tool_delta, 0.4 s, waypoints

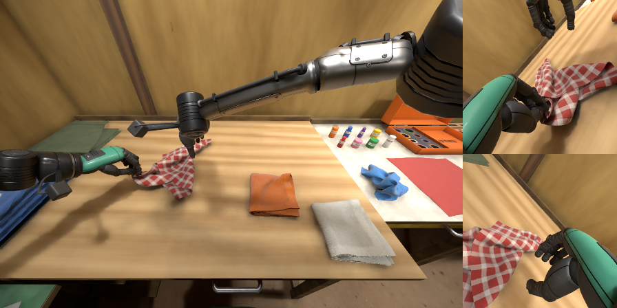R -128 309 378, -6 99 14, -31 -15 94, 40, tips 15 20 125, 21 74 126, 4 74 125, -13 75 122, -28 76 109. L -307 367 327, 19 94 27, -54 33 -77, 0, tips 15 -54 119, 23 -56 126, 4 -54 125, -13 -49 122, -28 -51 110. Base. Head 0 32. Camera 1261, 0 66 75, 100 0 0

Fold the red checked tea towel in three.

R515449515504498509500t500500500i500500500m500500500r500500500l500500500 L500500500t504483489i496520491m501509495r500499500l500500500 B500500500 E500500
